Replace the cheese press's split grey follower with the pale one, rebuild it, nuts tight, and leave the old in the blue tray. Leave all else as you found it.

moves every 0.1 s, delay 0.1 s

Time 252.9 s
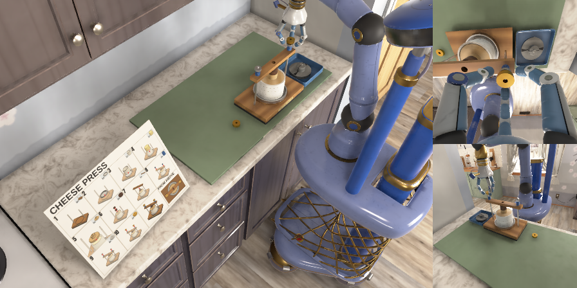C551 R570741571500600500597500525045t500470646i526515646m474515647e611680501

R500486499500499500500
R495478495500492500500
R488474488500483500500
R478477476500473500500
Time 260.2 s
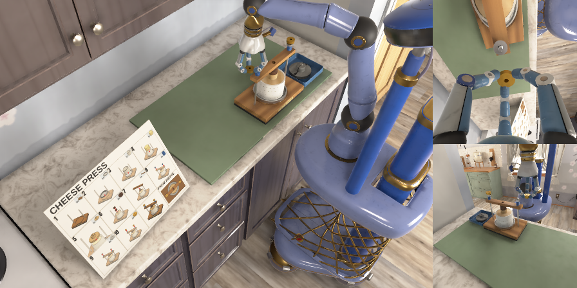C551 R529735528499600500518500402025t500482645i519511645m481511645e604681498

R517499519500466500500
R509503509501477500500
R504503503501487499500
R501502501
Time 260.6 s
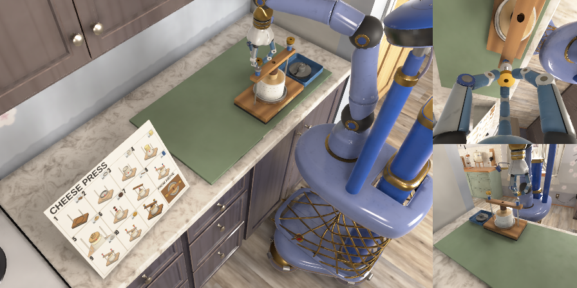C551 R535735535500600500558501419025t500482645i519511645m481511645e608680497

R500501501500499500500
hold
hold
R501503501
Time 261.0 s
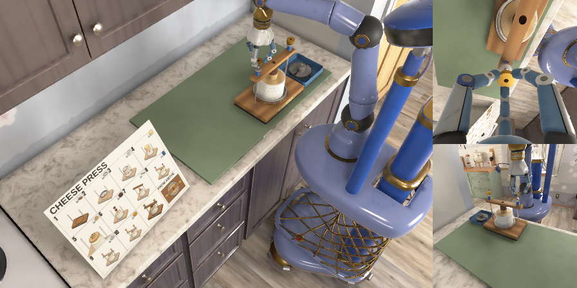C551 R535736535500600500560500420025t500482645i519511645m481511645e608680498

R501507502
R501508502
R500507501
R500504500
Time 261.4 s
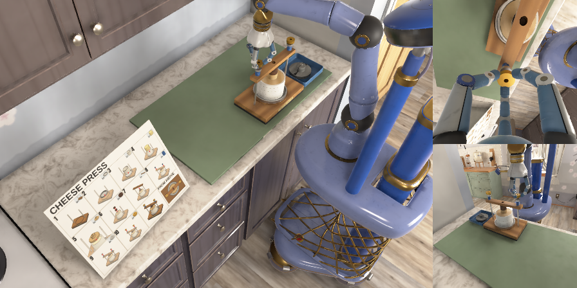C551 R536738536500600500560500420025t500482645i519511645m481511645e608680498

R500502500
hold
hold
R500500501500524500500t500512494i484490491
R501500500500549500500
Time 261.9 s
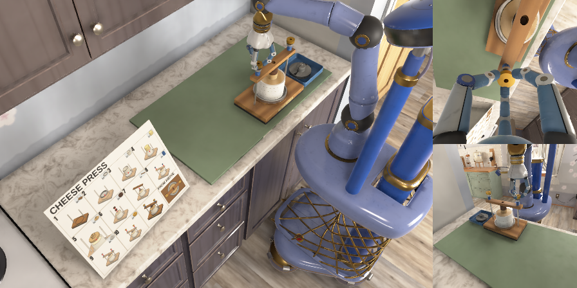C551 R536739535500600500557500418025t500482645i519511645m481511645e608680498

R501501500500560500500t500511495i484491492m515490492
R501501500500560500500
R501500500500560499500
R501500500500561499500
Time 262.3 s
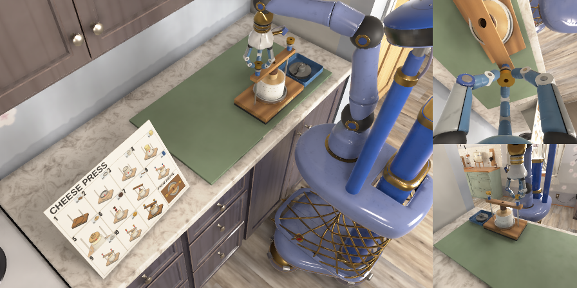C551 R536739535500600501474501403026t500482645i520510645m482511645e609680497

R501501500500561500500
R501500499500560500500i484493493m514490493
R501500499499561500500
R500501499499561500500
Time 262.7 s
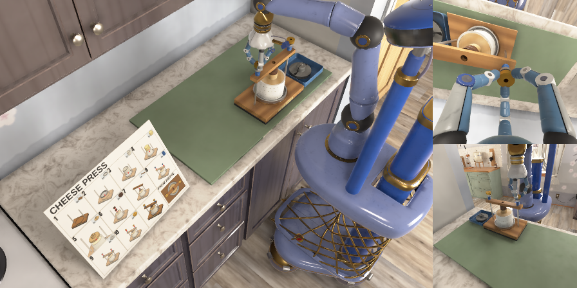C551 R537739535501600500408501460026t500482645i520510645m482511645e609680497

R500500499500561500500
R500500499500561500500
R500501499500561500500
R499501499500561500500
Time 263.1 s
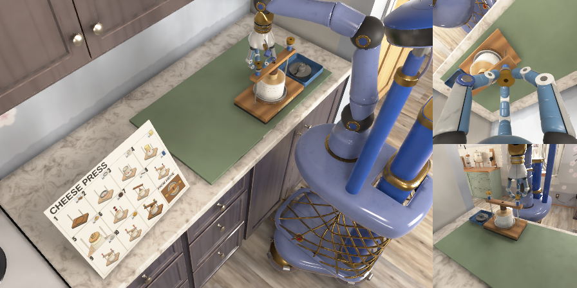C551 R537739535500600500412500547026t500482645i520511645m481511645e609680497

R499500499499561500500
R499500499499561500500
R499501500500561500500
R499501500500560500500
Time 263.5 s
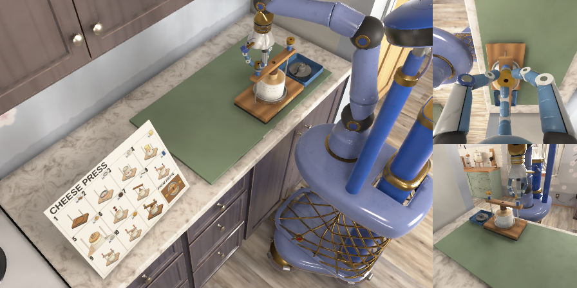C551 R536739534500600499482501598026t500482645i519511645m481511645e609680496

R498500500500561500500
R498500501500560500500m514489492
R499501501500560500500
R499501501500561500500t500509497i489494495m511492495
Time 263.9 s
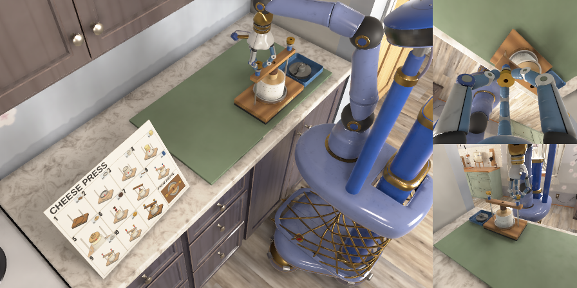C551 R536739534500600500565500576026t500482645i519511645m481510645e608680496

R499501501500561500500t500503499i496498499m504498499
R499501501500552500500t500499500i501500500m500501500
R501501501500511500500i501501500m499501500
R502501501500466500500t500498500i501501500m498500500
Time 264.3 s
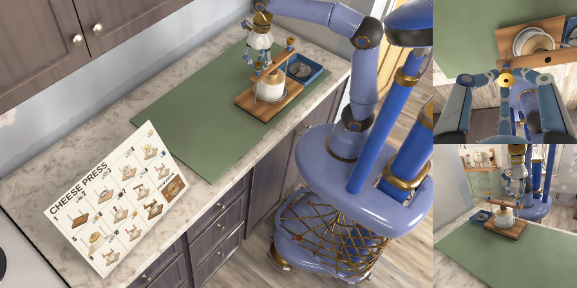C551 R535739535499600500600501510028t500480646i521511646m480512646e608680496

R502500500500444500500t500498500i502501500m498501500
R501500500500439500500
R500500500500439500500t500499499i500500499
R500500501500439500500i499500500m501500500
